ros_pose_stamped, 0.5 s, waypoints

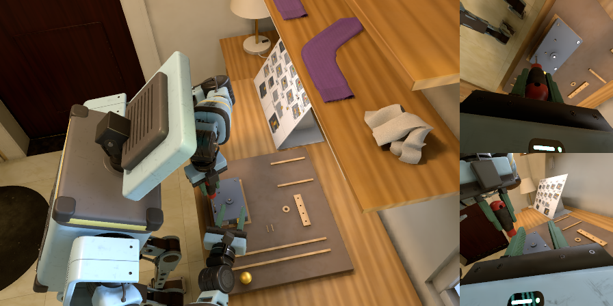R 388 -79 206, 33 94 -6, 94 -33 0, 46. L 333 10 212, 1 0 -100, 92 40 1, 33. Base. Camera 370 -632 1152, 3 63 -78, 99 -14 -7
right_pose: {position: {x: 0.3878, y: -0.0785, z: 0.2056}, orientation: {x: -0.594, y: -0.419, z: -0.561, w: 0.397}}
right_gripper: {position: 0.0463}
left_pose: {position: {x: 0.3326, y: 0.0096, z: 0.2116}, orientation: {x: 0.548, y: 0.836, z: 0.005, w: 0.005}}
left_gripper: {position: 0.0326}
base: {forward: 0.0000, left: 0.0000, turn_left: 0.000}

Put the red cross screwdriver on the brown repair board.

right_pose: {position: {x: 0.3880, y: -0.0786, z: 0.2052}, orientation: {x: -0.594, y: -0.419, z: -0.560, w: 0.397}}
left_pose: {position: {x: 0.3324, y: 0.0095, z: 0.2173}, orientation: {x: 0.503, y: 0.864, z: 0.003, w: 0.002}}
left_gripper: {position: 0.0201}
